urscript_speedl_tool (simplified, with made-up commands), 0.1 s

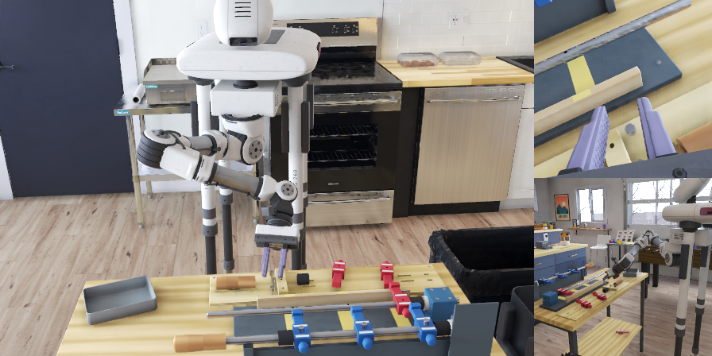R 2 772 1228, -14 61 -78, -98 1 19, 30. Base. Camera 1670, -1 39 92, 100 2 0

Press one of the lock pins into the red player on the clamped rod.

speedl(in_tool([-0.039, 0.000, 0.029, 0.00, 0.00, 0.00]), a=5)
rq_move(198)
set_base([0.000, 0.000, 0.00])
